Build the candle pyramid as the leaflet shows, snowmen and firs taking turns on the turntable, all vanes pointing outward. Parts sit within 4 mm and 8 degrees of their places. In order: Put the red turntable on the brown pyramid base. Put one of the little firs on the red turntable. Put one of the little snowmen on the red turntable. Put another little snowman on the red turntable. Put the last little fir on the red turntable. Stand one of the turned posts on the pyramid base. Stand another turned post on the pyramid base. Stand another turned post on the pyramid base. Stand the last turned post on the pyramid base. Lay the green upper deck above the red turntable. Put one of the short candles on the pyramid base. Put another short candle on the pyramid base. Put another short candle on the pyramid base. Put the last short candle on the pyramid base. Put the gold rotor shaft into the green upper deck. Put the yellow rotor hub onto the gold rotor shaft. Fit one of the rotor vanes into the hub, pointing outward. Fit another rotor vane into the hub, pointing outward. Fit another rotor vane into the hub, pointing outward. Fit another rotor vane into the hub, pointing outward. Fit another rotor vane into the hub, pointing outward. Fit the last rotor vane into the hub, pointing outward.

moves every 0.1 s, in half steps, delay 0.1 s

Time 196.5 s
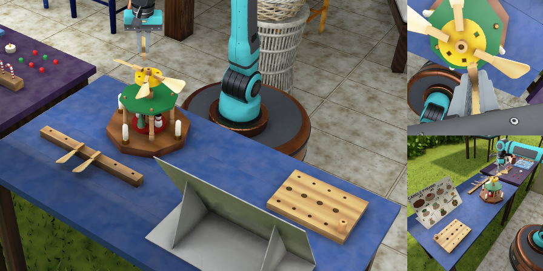C539 R467736651499600503400499500011

R518536505
hold
hold
hold
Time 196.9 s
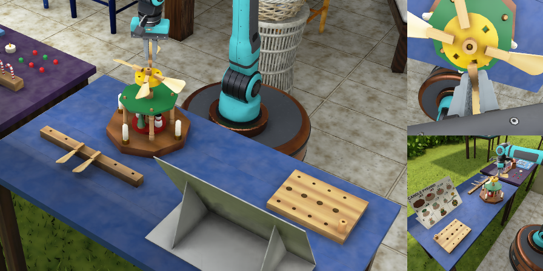C539 R469741652500600503400500506011

hold
hold
hold
R500500502
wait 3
R500502504500502504500
R500508504502504506500
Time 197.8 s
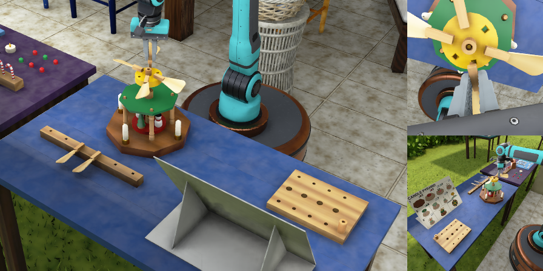C539 R469742652500600503400500506011

R500516504
R500518502
R500520502
R502520502
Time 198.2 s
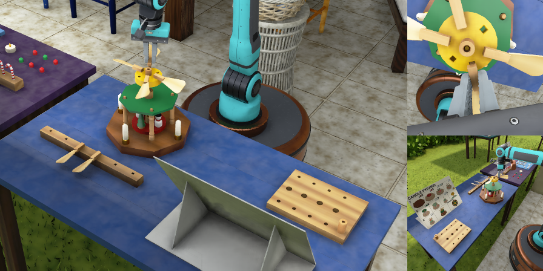C539 R469744652498600504400498508011

R502520502
R502516502
R502510502
hold
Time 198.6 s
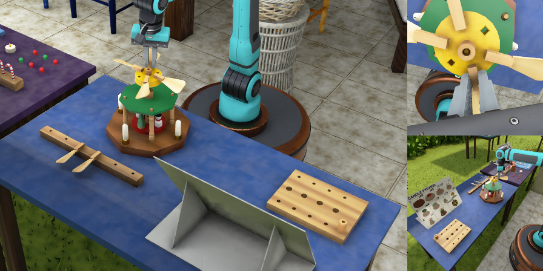C539 R469748652498600504400498508011

hold
hold
R500502500500500500511
hold
hold
